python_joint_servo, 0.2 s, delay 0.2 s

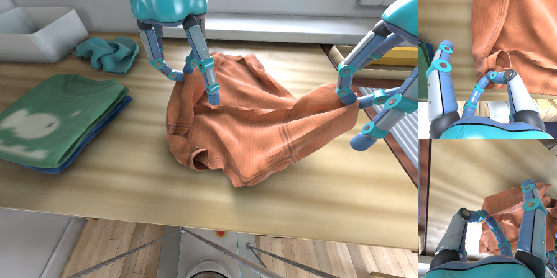R joints 58 60 -65 137 75 -85 21, 305 -196 101, 0 9 -100, 42 91 8, 0, tips 0 -8 120, 76 0 122, 0 5 119, -83 0 119. L joints 88 31 -88 108 -95 74 44, 366 42 100, 0 -2 -100, 64 -77 1, 0, tips 0 7 120, 76 0 122, 0 -5 119, -76 0 121. Torso joints 400. Base. Head 0 56. Camera 148 0 239, 56 0 -83, 0 -100 0
right.servo_j([1.011, 1.052, -1.130, 2.389, 1.300, -1.490, 0.368])
right.gripper.move(0.000)
right.move_thumb(0.000, -0.008, 0.120)
right.move_index(0.076, 0.000, 0.122)
right.move_middle(0.000, 0.005, 0.119)
right.move_ring(-0.083, 0.000, 0.119)
left.servo_j([1.537, 0.547, -1.527, 1.884, -1.650, 1.298, 0.766])
left.gripper.move(0.000)
left.move_thumb(0.000, 0.007, 0.120)
left.move_index(0.076, 0.000, 0.122)
left.move_middle(0.000, -0.005, 0.119)
left.move_ring(-0.076, 0.000, 0.121)
torso.move(0.400)
base.move(0.000, 0.000, 0.000)
head.move(0.002, 0.979)

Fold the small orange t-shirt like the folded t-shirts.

right.servo_j([1.000, 1.065, -1.132, 2.397, 1.293, -1.484, 0.362])
right.move_thumb(0.000, 0.015, 0.101)
right.move_middle(0.000, -0.025, 0.090)
right.move_ring(-0.085, 0.000, 0.117)
left.servo_j([1.531, 0.680, -1.510, 2.024, -1.639, 1.286, 0.639])
left.move_thumb(0.000, -0.016, 0.101)
left.move_index(0.075, 0.000, 0.122)
left.move_middle(0.000, 0.026, 0.089)
